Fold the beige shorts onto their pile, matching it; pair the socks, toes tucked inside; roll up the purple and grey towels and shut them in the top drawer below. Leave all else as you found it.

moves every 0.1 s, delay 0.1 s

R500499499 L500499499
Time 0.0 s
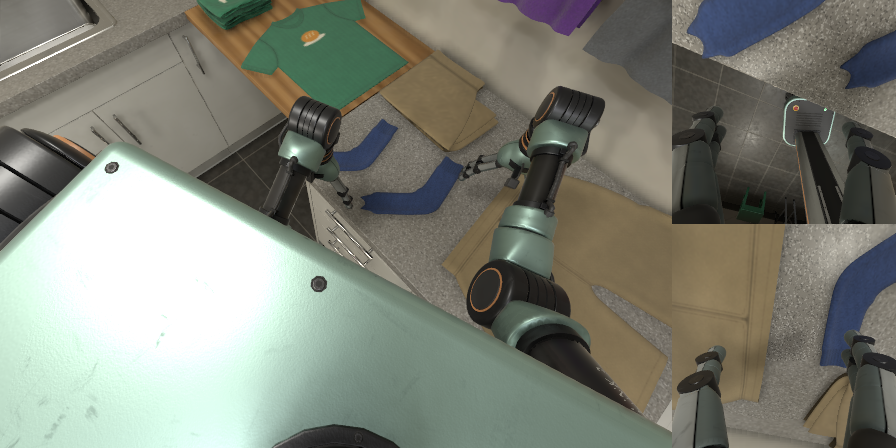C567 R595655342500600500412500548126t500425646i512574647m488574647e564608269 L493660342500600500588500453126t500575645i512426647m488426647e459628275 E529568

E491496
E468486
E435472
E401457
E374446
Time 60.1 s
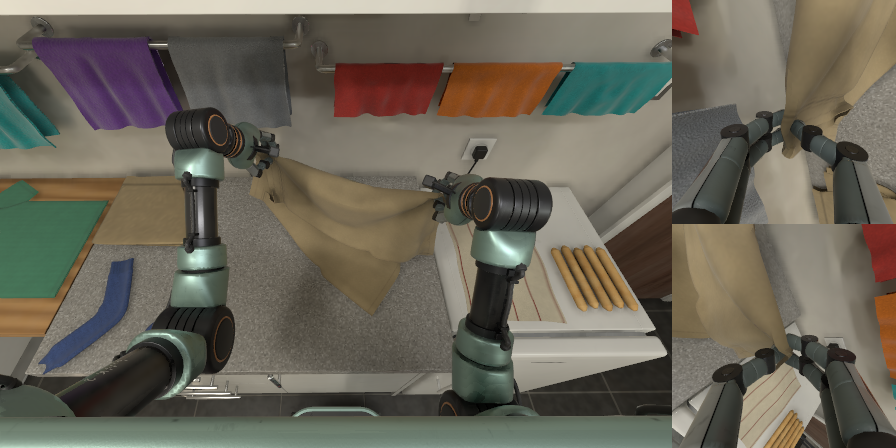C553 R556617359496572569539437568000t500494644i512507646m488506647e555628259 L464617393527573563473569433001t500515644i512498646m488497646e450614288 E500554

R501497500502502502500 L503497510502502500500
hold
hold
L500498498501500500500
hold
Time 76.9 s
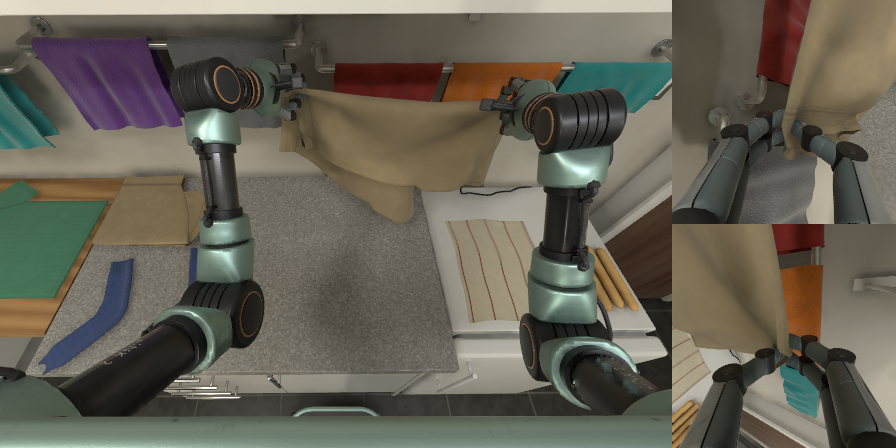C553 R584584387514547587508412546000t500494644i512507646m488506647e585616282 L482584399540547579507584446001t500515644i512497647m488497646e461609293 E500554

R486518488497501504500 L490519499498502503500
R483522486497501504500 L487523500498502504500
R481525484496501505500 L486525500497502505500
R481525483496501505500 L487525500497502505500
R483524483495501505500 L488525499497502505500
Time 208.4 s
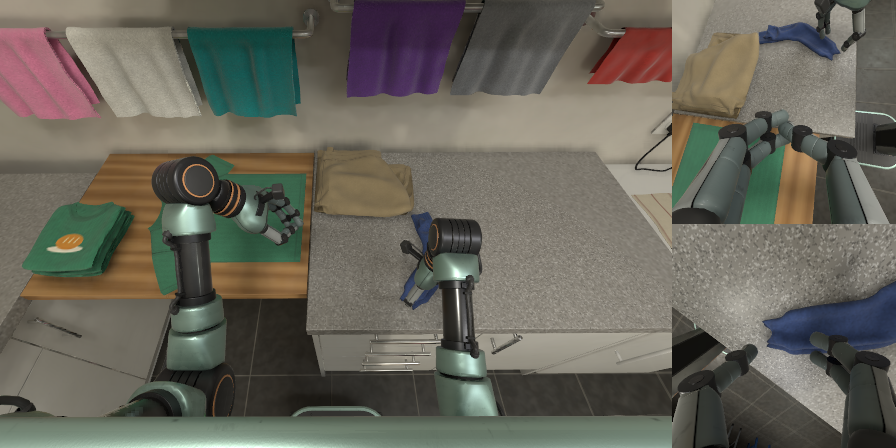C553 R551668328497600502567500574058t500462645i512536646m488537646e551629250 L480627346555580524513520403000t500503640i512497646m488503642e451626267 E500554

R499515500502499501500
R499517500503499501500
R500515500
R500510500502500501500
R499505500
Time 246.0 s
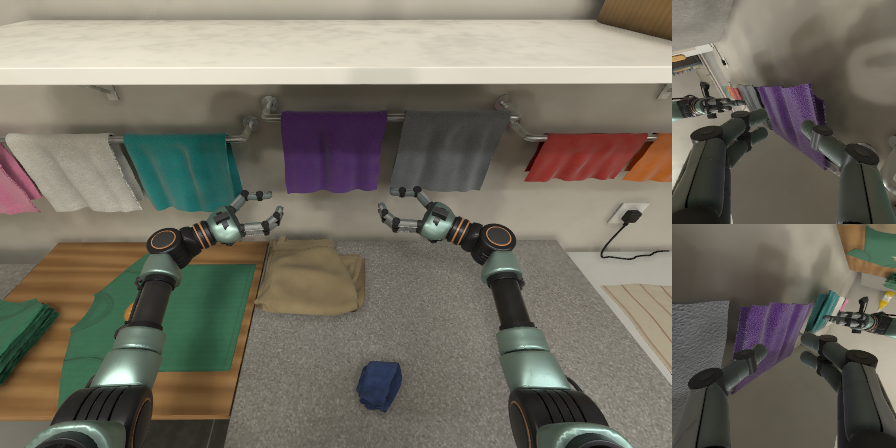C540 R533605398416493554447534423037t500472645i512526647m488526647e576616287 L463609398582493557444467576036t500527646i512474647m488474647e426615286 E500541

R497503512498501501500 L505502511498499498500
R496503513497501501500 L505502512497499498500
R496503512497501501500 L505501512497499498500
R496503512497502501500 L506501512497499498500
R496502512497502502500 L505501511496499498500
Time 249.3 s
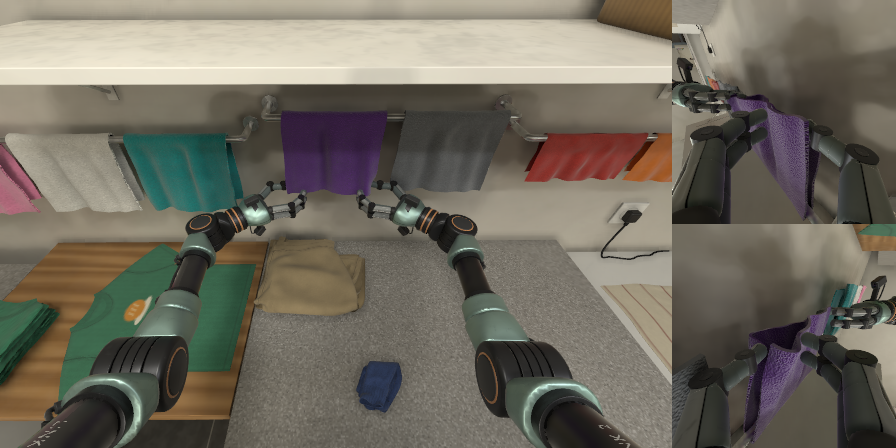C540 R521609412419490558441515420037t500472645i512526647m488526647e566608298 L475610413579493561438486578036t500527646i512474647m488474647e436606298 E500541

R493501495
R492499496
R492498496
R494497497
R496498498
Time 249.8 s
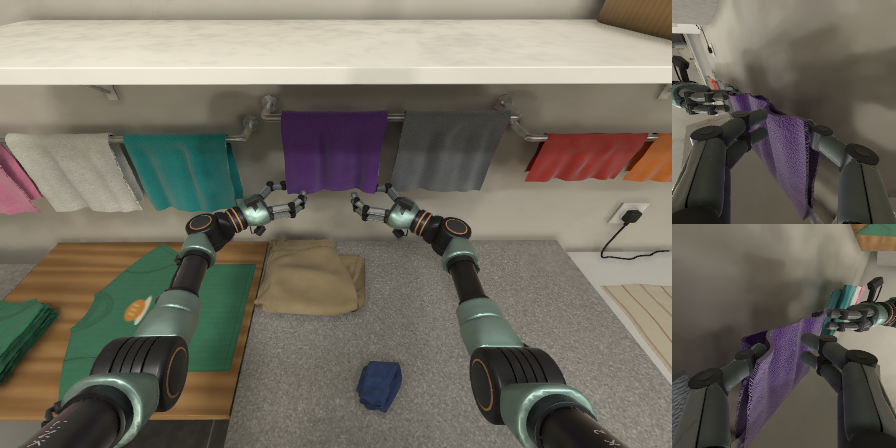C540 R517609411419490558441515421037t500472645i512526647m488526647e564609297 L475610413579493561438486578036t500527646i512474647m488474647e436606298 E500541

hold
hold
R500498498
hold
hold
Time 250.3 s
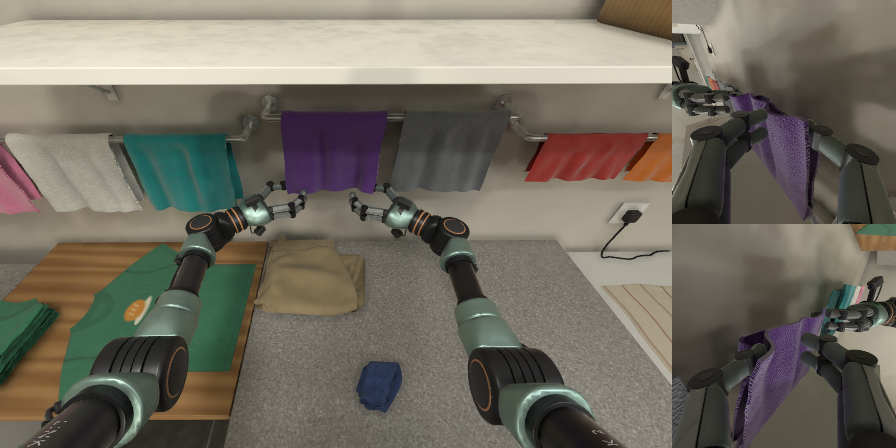C540 R517609411419490558441515420037t500472645i512526647m488526647e564609296 L475610413579493561438486578036t500527646i512474647m488474647e436606298 E500541

hold
hold
hold
hold
hold
hold
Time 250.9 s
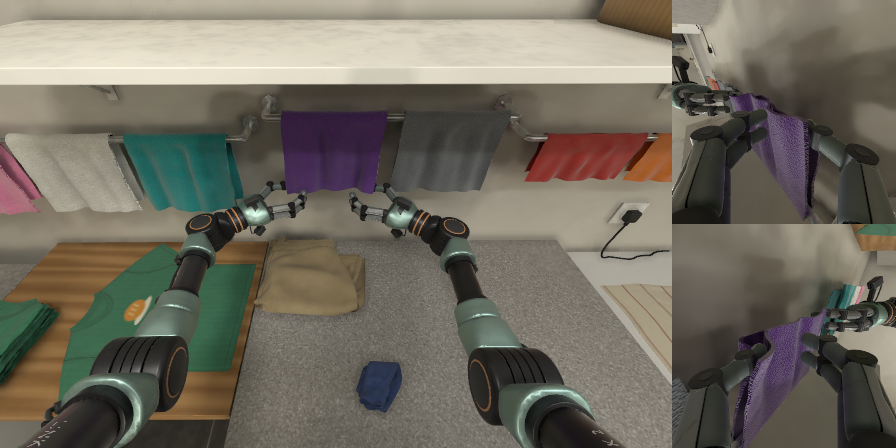C540 R517609411419490558441515420037t500472645i512526647m488526647e564609297 L475610413579493561438486578036t500527646i512474647m488474647e436606298 E500541

R503497498501500500500t500505500i500495500m500495500 Lt500495500i500505500m500505500
R505496499 L499498499
R506495499501499500500i500495500m500495500 Lt500495500i500505500m500506500
R506495499t500505500i500495500m500495500 L499498499t500495500i500505500m500506500
R506495499i500495500m500495500 L499498498t500495500i500505500m500506500
R506496498t500504500i500495500m500495500 L498497498t500495500i500505500m500506500
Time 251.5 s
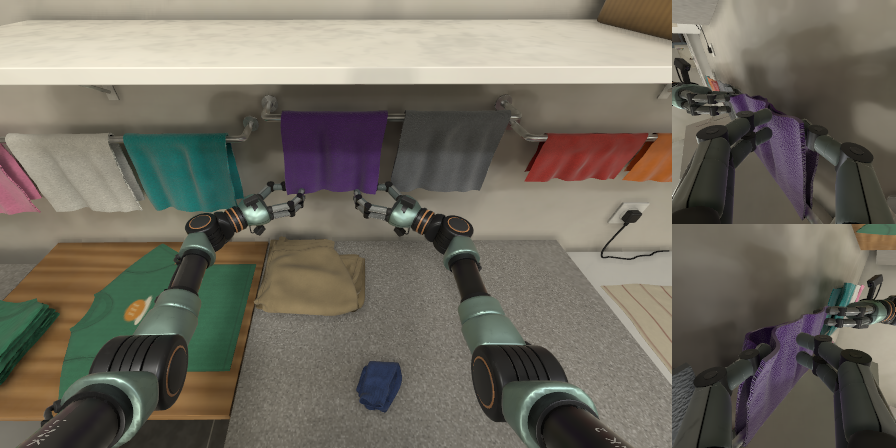C540 R520608411418490557442516420024t500479645i512520647m488519647e566608297 L475610413579493561438486578022t500521645i512480647m488481647e435605298 E500541

R506496498501500500500t500504500i500494500m500495500 Lt500495500i500505500m500506500
R506496499t500504500i500494500m500495500 L498498499t500495500i500505500m500506500
R504496500t500504500i500494500m500495500 L498498500t500495500i500505500m500506500
R503497500t500504500i500494500m500495500 L498498501t500495500i500505500m500506500
R502498500t500504500i500494500m500495500 L499498500t500495500i500505500m500506500
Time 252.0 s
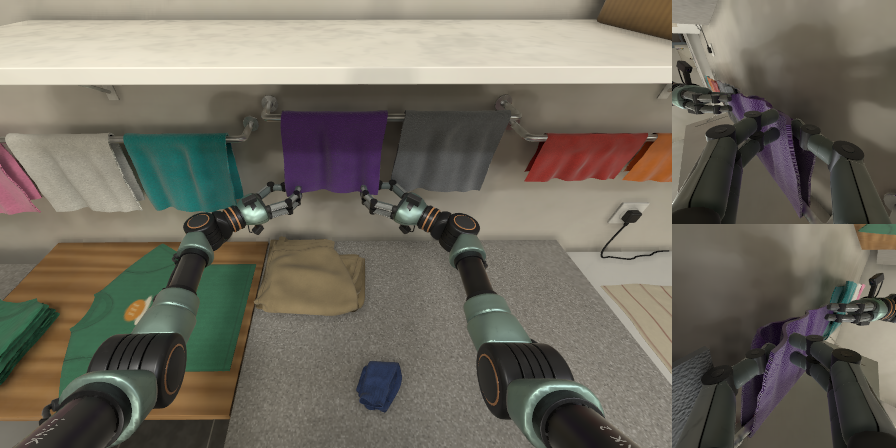C540 R522606411418489557442517420010t500485645i512512647m488512647e567607298 L474610414579493561439486578007t500513645i512488647m488490647e435604299 E500541

R502498501t500504500i500494500m500494500 L499498500t500495500i500505500m500506500
Rt500504501i500494500m500494500 L499498499t500495500i500505500m500506500
Rt500505500i500494499m500494499 Lt500495500i500506500m500506499
Rt500506499i500493499m500494499 Lt500493499i500506499
Rt500503499i500496499m500496499 Lt500498499i500507499m500505498
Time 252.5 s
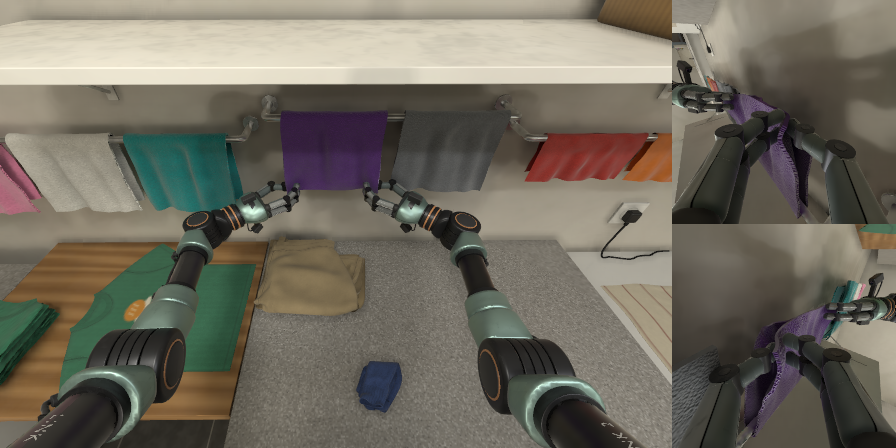C540 R523606412418489557442517420000t500489647i512506648m488506647e567606299 L473610415579493561439486578000t500509647i512494648m488494649e435603299 E500541

Rt500514493i500488494m500489495 Lt500486493i500510495m500514494
Rt500526486i500479489m500481490 Lt500475485i500519490m500523488
Rt500533479i500473484m500475485 Lt500466478i500525485m500529483
hold
Lt500469479i500523486
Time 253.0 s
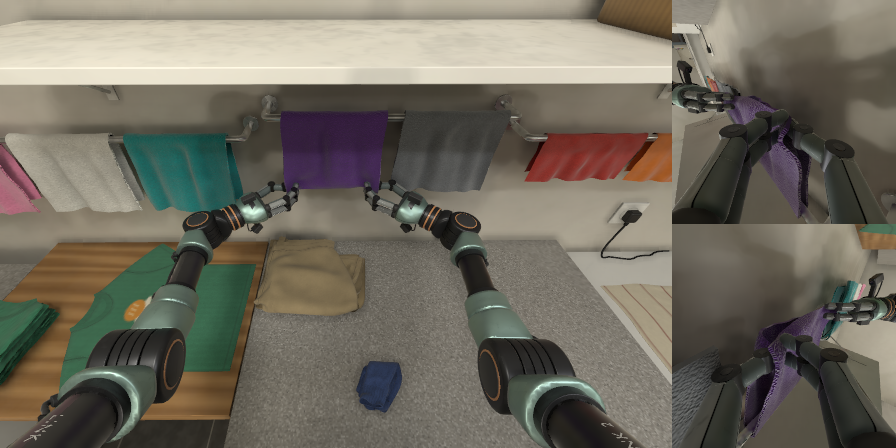C540 R523606412418489557442517420000t500492645i512502647m488504646e567606299 L473610415579493561439486578000t500506646i512497646m488496648e435603299 E500541

hold
Ri500477486
hold
hold
hold
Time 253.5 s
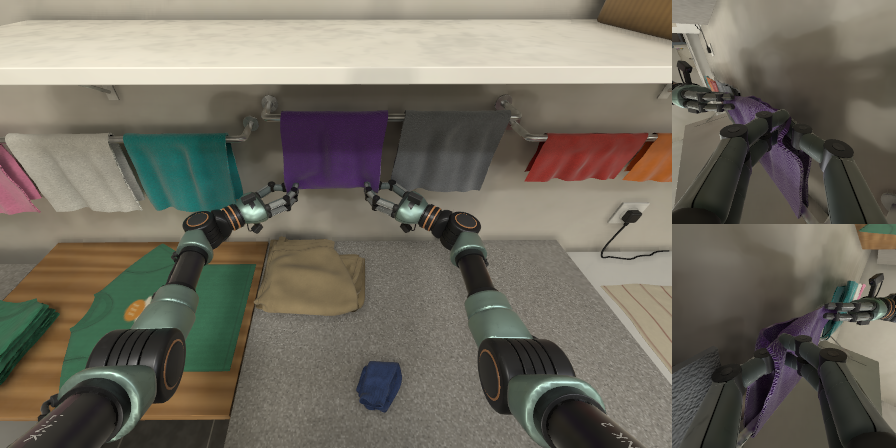C540 R523606412418489557442517420000t500492645i512502646m488504646e567606299 L473610415579493561439486578000t500506646i512497646m488496648e435603299 E500541

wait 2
R500498494501499499500 L500498493502502501500
R500498490502497497500 L500497487504504503500
R501496485504495494500 L499495481506505505500
R501493481506494493500 L499492476508507506500
R501492480507494493500 L499490475508507506500
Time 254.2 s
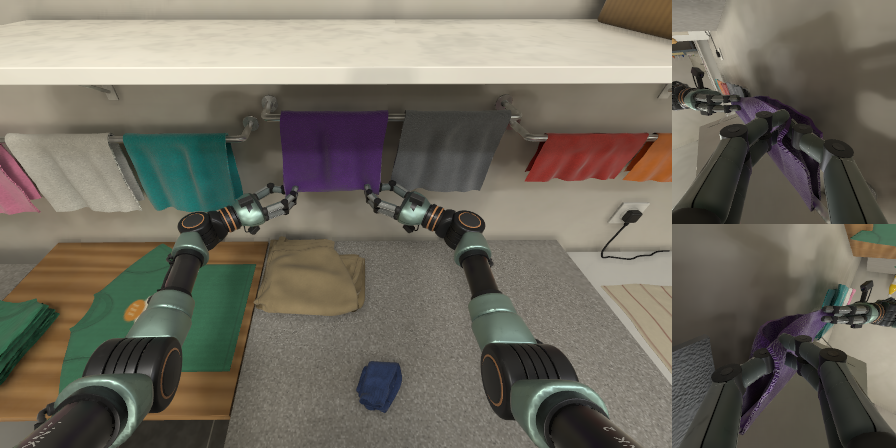C540 R523605407415492552448525418000t500492645i512502646m488504646e569608297 L473608408583494555445476580000t500506646i512497646m488496648e433607296 E500541

R501491479507493493500 L500489475508508506500
R501490479506493493500 L500489476508508506500
R501490479506493494500t500529481 L499488477508508506500
R500488480507493495500 L500487478507507505500
R500487480507492496500 L500486478507508504500
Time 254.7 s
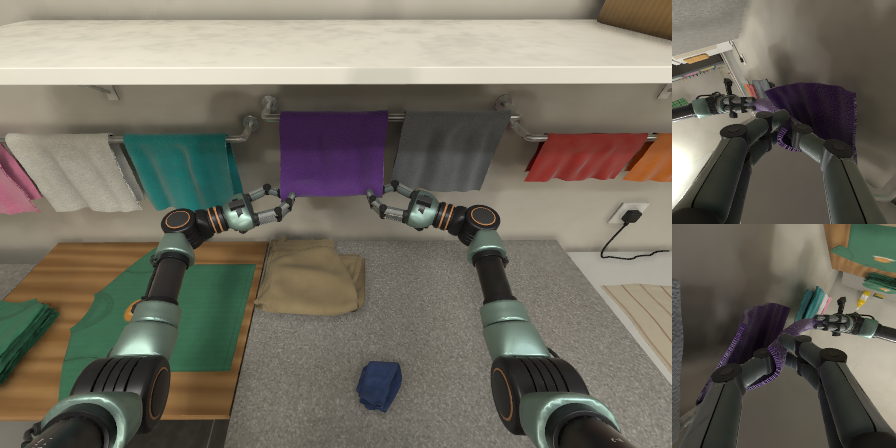C540 R523601397409497540462540417000t500492645i512502646m488504646e572611294 L473603396590497543459460582000t500506645i512498646m488497648e429611292 E500541

R501486479507492497500 L500485479507508503500
R501485479507492497500 L499483480507508503500
R501483480507492497500 L500482480507508503500
R500482481507493497500 L500482480507507503500
R500482481507493497500 L500482481507507504500
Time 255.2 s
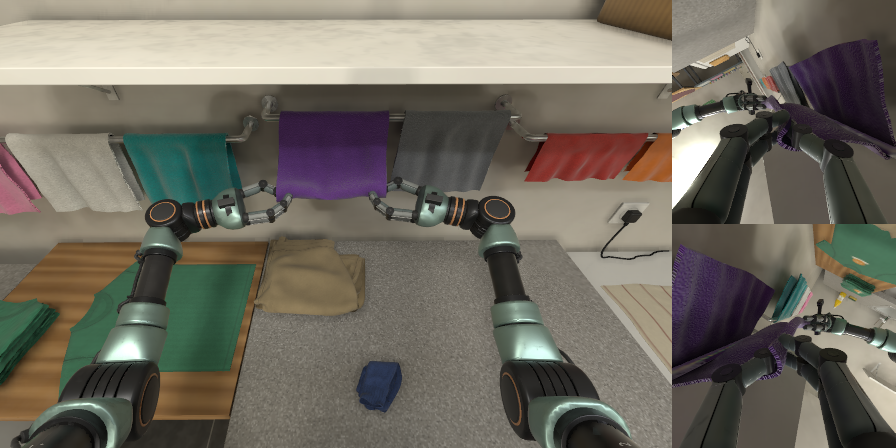C540 R523593387404498527476552418000t500492645i512502646m488504646e575611293 L473595386595498530473448581000t500506645i512498646m488497648e426611290 E500541

R500483481507492496500 L500481482507508504500
R501482482507493497500 L500480482507507502500
R501482483507494498500 L500480483507507501500
R500482483507494499500 L500481484507506501500
R500481484507494499500 L500478484507506501500
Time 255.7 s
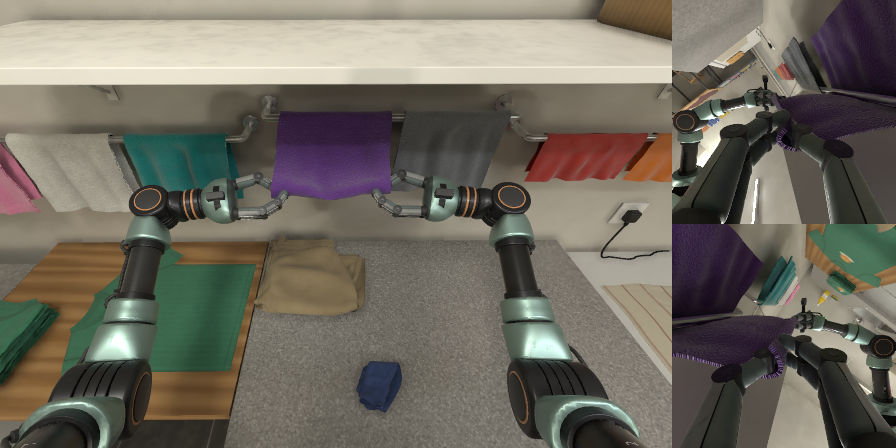C540 R524585378401500516488563423000t500492645i512502646m488504646e578611293 L473585377598500518485437577000t500506645i512498646m488497647e424610291 E500541

R500481484507494500500 L500479484507506501500
R500481484507494500500 L500478484507506501500t500470480
R500481484507494499500 L500479483507505501500
R500482483507494499500 L500481483507505501500
R500482481507495500500 L500482481508505500500
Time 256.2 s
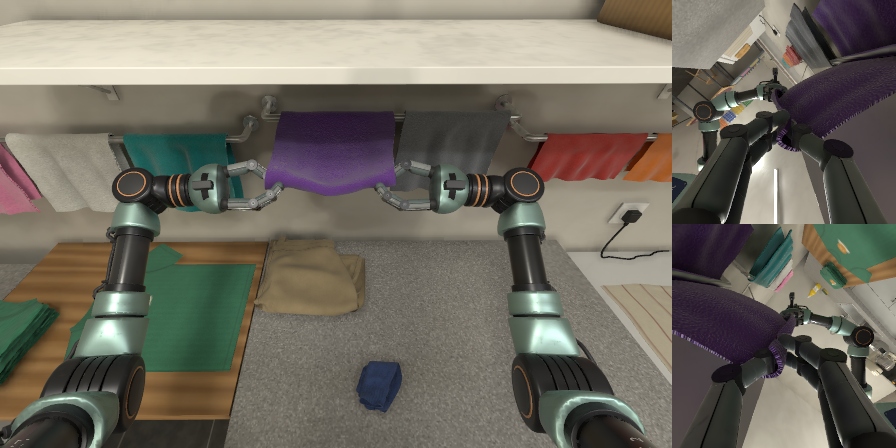C540 R524575370400500505496572431000t500493645i512502646m488504646e579609294 L473575369600500509494428569000t500506645i512498646m488497647e421608291 E500541

R500483480507496500500 L500482480508504500500
R500483479507496500500 L500483479507504500500
R500485480507497500500 L500484480507504500500
R501488483506497500500 L500488483506503500500
R501492488504498500500 L500492488504502500500
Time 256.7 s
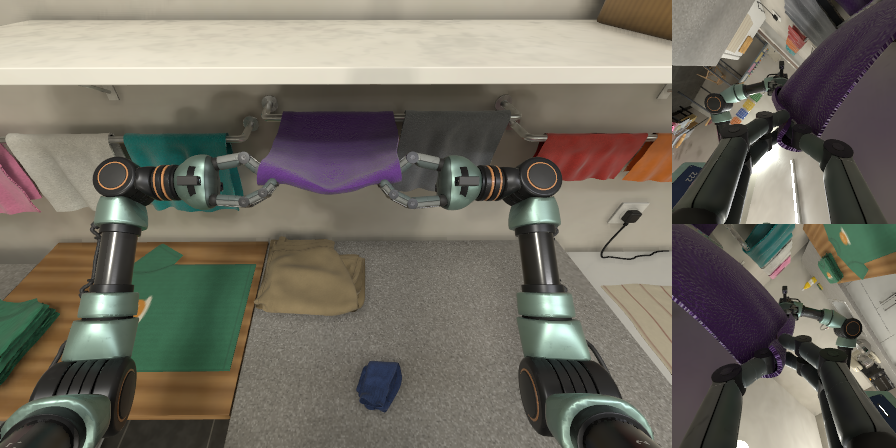C540 R524568361400500500500580440000t500493645i512502646m488504646e581610293 L474567360600500502498420560000t500506645i512498646m488497647e419608290 E500541

R500495493 L501496493
hold
hold
L500499499
hold
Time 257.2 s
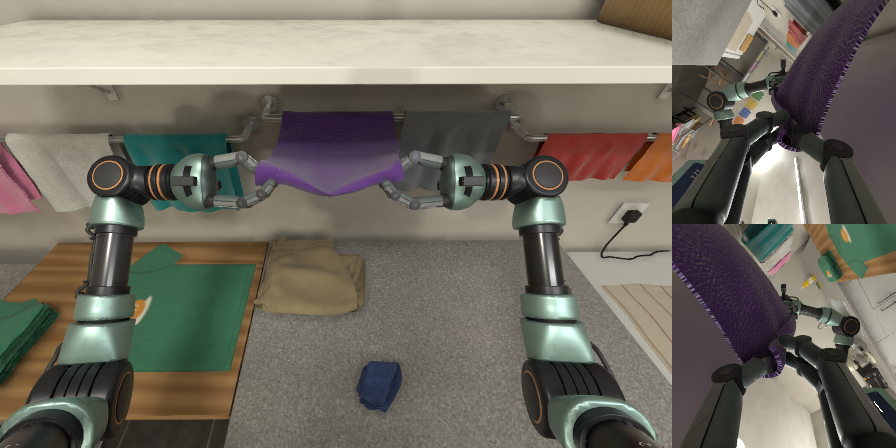C540 R524567359400500499501581441000t500493645i512502646m488504646e582610293 L474567359600500502499419559000t500506645i512498646m488497647e419609290 E500541

hold
hold
hold
hold
hold
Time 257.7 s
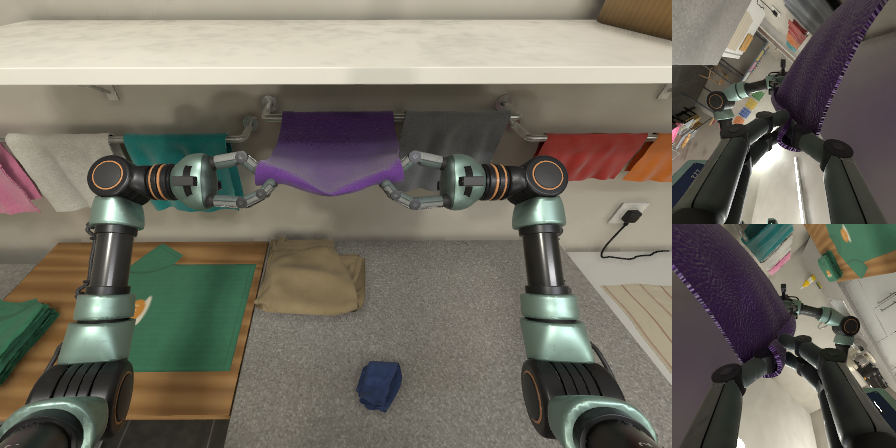C540 R524567359400500499501581441000t500493645i512502646m488504646e582610293 L474567359600500502499419559000t500506645i512498646m488497647e419609290 E500541

hold
hold
hold
hold
hold
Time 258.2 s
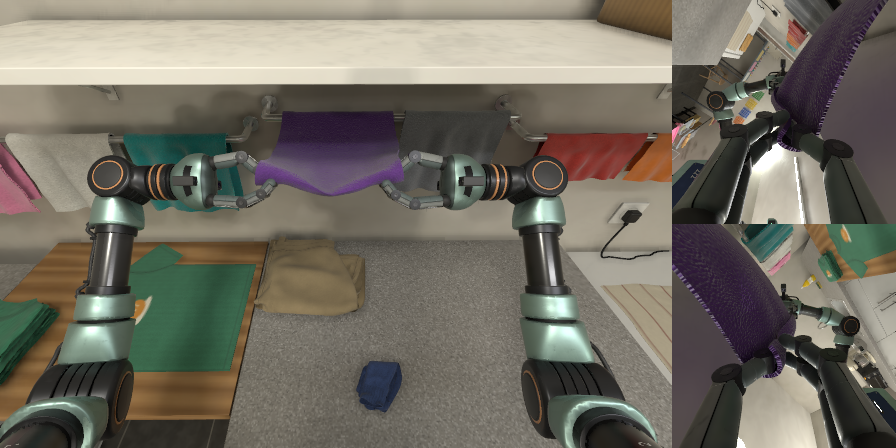C540 R524567359400500499501581441000t500493645i512502646m488504646e582610293 L474567359600500502499419559000t500506645i512498646m488497647e419609290 E500541

hold
hold
hold
hold
hold
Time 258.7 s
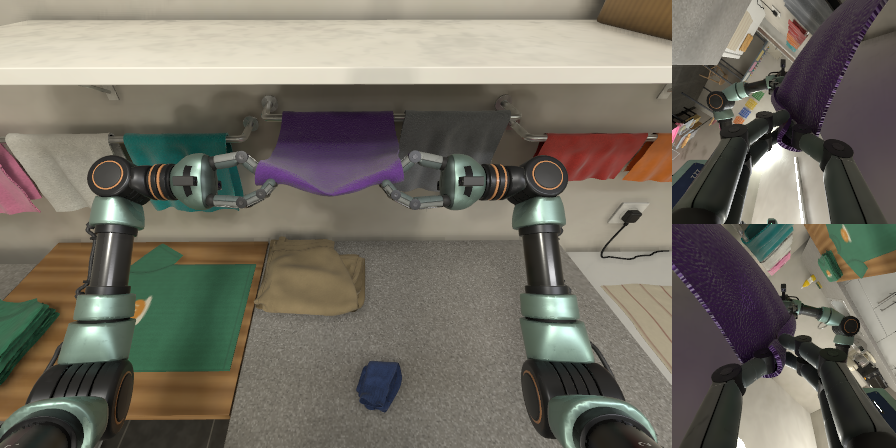C540 R524567359400500499501581441000t500493645i512502646m488504646e582610293 L474567359600500502499419559000t500506645i512498646m488497647e419609290 E500541

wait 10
R501499496501500500500 L499499496501500500500
R501498494502500500500 L499498494502500500500
R502498491503500500500 L498497491504500500500
R502497489504500500500 L498497489504500500500
R503497488505500500500 L498497488504500500500
R502497489504500500500 L498497488504500500500
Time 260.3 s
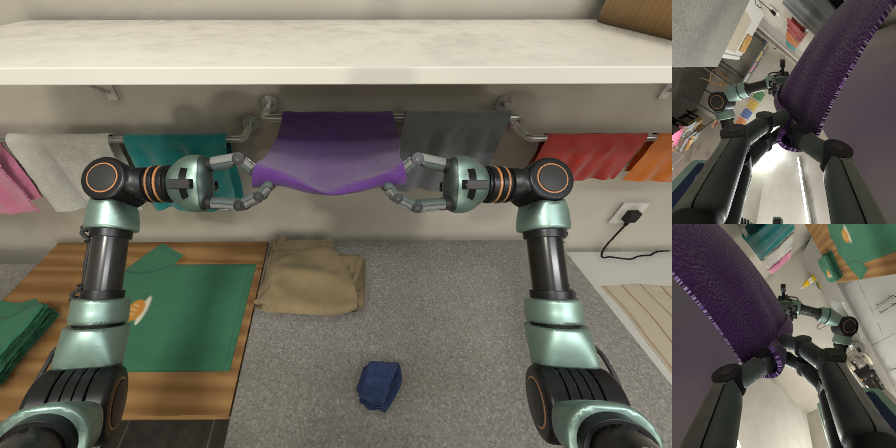C540 R525566356400500499501583445000t500493645i512502646m488503646e584611290 L473566355600500502499417555000t500506645i512498646m488497647e416610287 E500541

R502497491503500500500 L499497491504500500500
R501498493502499500500 L499498494
R501499496 L499499496
R501499498501500500500
hold
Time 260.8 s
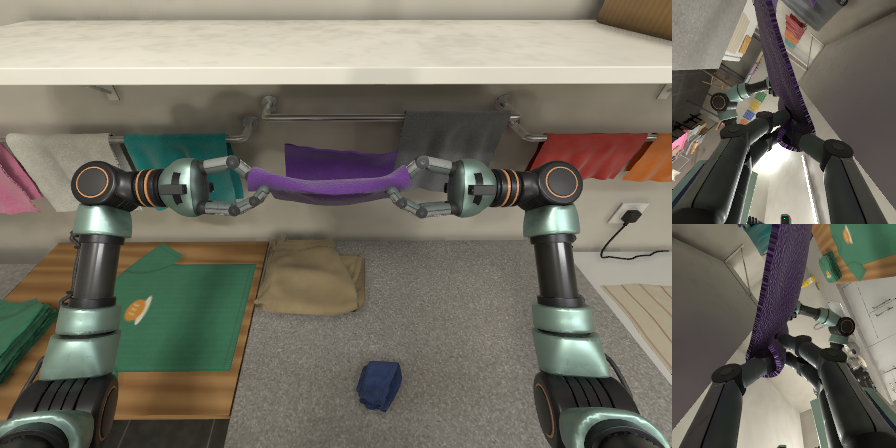C540 R525566353400500498501585448000t500493645i512502646m488503646e585612289 L472565352600500502499415552000t500506645i512498646m488497647e414610286 E500541

hold
R500499498
L500499498501500500500
hold
hold
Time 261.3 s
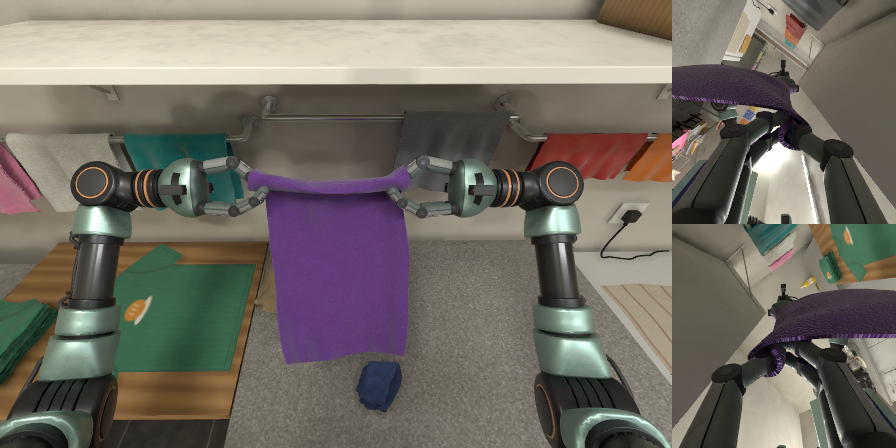C540 R525565353400500499501586449000t500493645i512502646m488503646e585612289 L472565352600500502499414552000t500506645i512498646m488497647e414611286 E500541

hold
hold
hold
hold
hold
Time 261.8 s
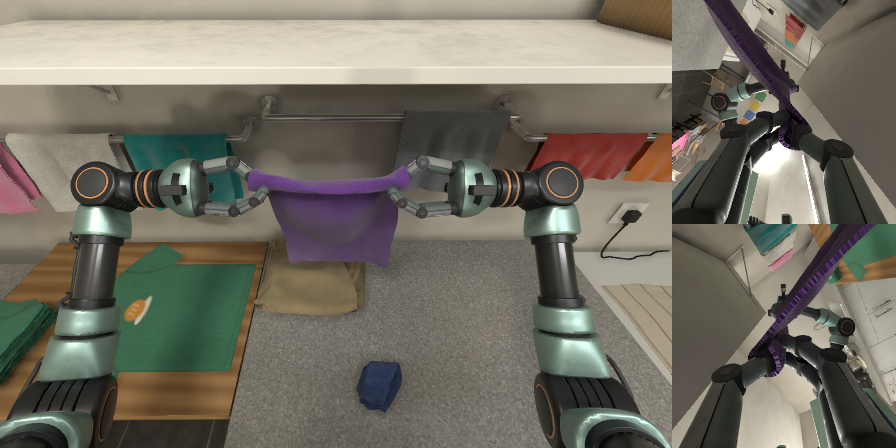C540 R525565353400500499501586449000t500493645i512502646m488503646e585612289 L472565352600500502499414551000t500506645i512498646m488497647e414610285 E500541

hold
hold
hold
hold
hold
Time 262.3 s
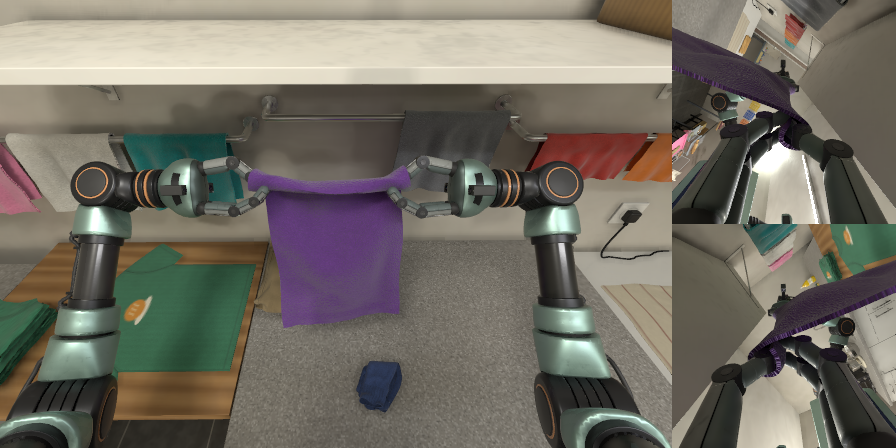C540 R525565353400500499501586449000t500493645i512502646m488503646e585612289 L472565352600500502499414551000t500506645i512498646m488497647e414610285 E500541

hold
hold
hold
hold
hold
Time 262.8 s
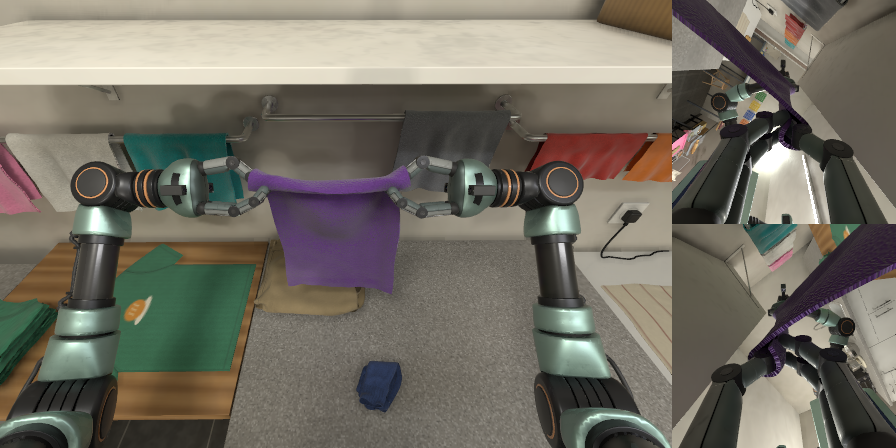C540 R525565353400500499501586449000t500493645i512502646m488503646e585612289 L472565352600500502499414551000t500506645i512498646m488497647e414610285 E500541

hold
hold
hold
hold
hold
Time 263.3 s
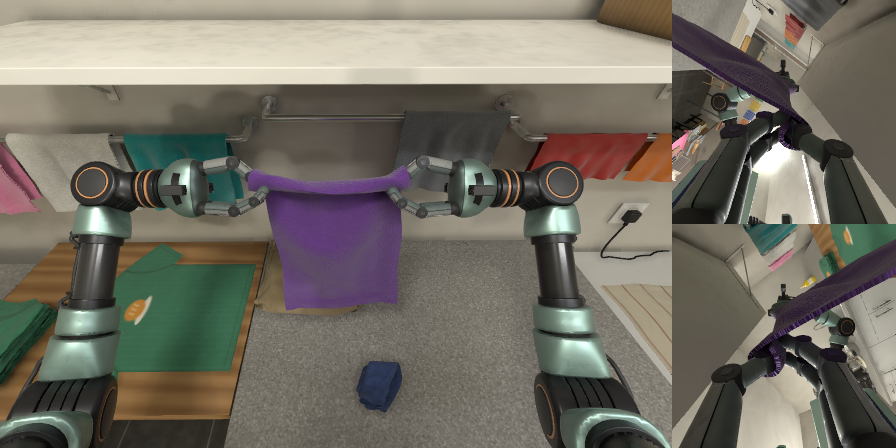C540 R525565353400500499501586449000t500493645i512502646m488503646e585612289 L472565352600500502499414551000t500506645i512498646m488497647e414610285 E500541

hold
hold
hold
hold
hold
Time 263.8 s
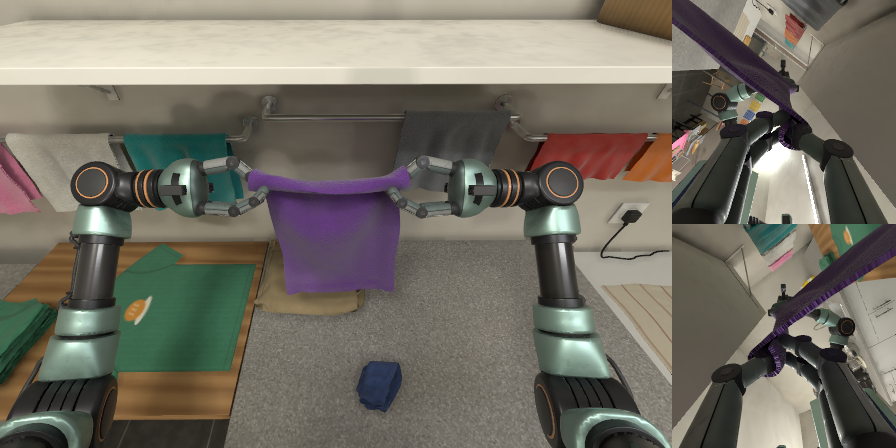C540 R525565353400500499501586449000t500493645i512502646m488503646e585612289 L472565352600500502499414551000t500506645i512498646m488497647e414610285 E500541

hold
hold
hold
B500499500
B499496500
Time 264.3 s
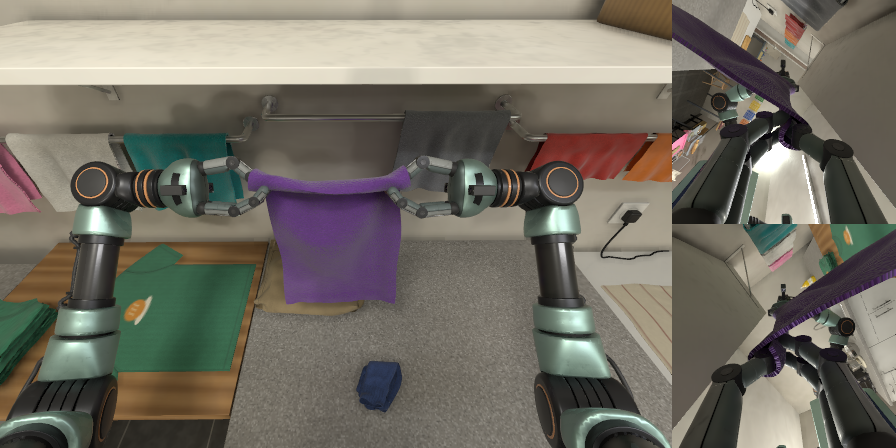C540 R525565353400500499501586449000t500493645i512502646m488503646e585612289 L472565352600500502499414551000t500506645i512498646m488497647e414610285 E500541

B498489500
B498482500
B497474500
B496467500
B494461500
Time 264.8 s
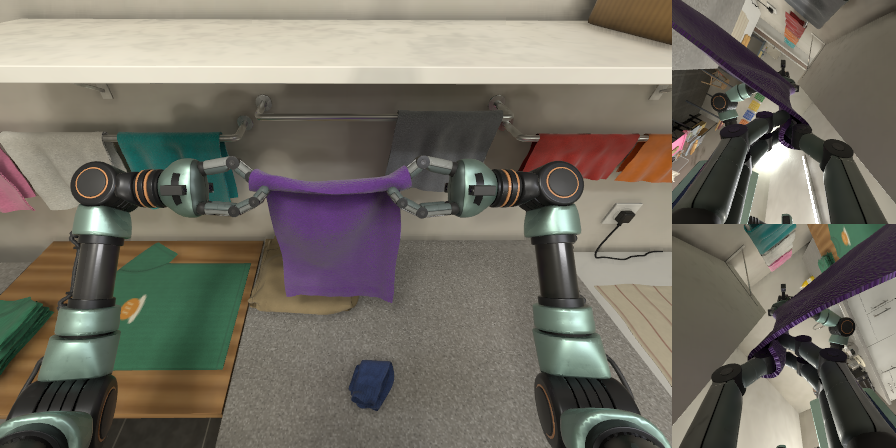C540 R526565353400500499501586449000t500493645i512502646m488503646e589612289 L473565352600500502499414551000t500506645i512498646m488497647e418611285 E500541

B493454500
B493450500
B493445500
B492440500
B491436500
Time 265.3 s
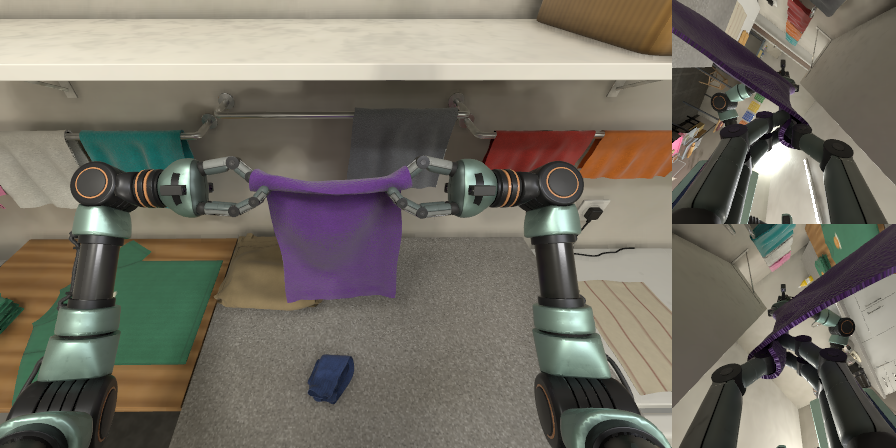C540 R525565353400500499501586449000t500493645i512502646m488503646e589612289 L473565352600500502499414551000t500506645i512498646m488497647e418611285 E500541

B490432500
B490428500
B490428500
B490426500
B489424500
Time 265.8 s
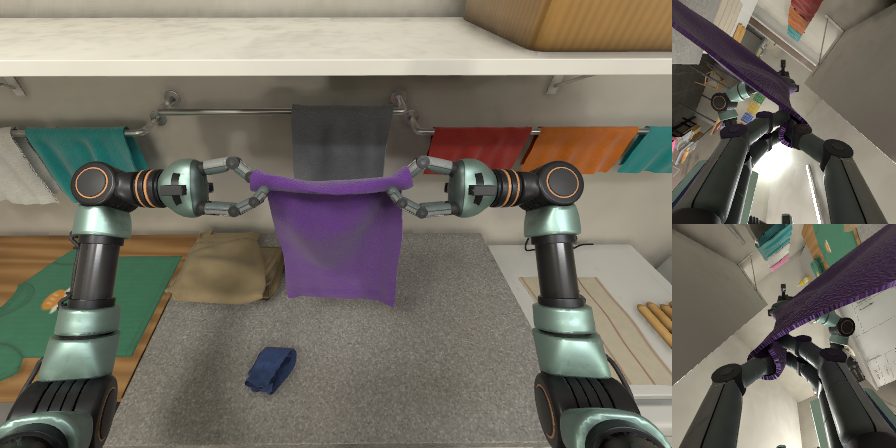C540 R525565353400500499501586449000t500493645i512502646m488503646e589612289 L472565352600500502499414551000t500506645i512498646m488497647e418611285 E500541

B489426500
B490427500
B490426500
B490429500
B490432500
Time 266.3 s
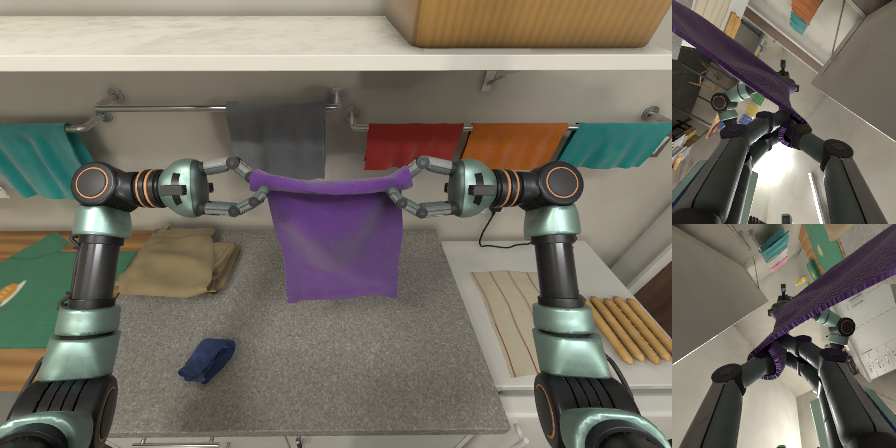C540 R525565353400500499501586449000t500493645i512502646m488503646e589612289 L472565352600500502499414551000t500506645i512498646m488497647e418611285 E500541

B491435500
B492439500
B493444500
B493449500
B493455500
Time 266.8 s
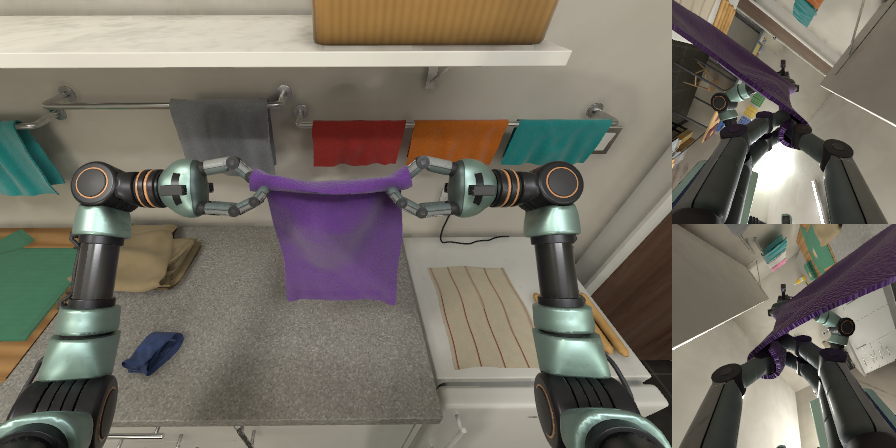C540 R525566353400500499501586449000t500493645i512502646m488503646e587612289 L472565352600500502499414551000t500506645i512498646m488497647e416611285 E500541

B494460500
B496468500
B497474500
B497482500
B498488500
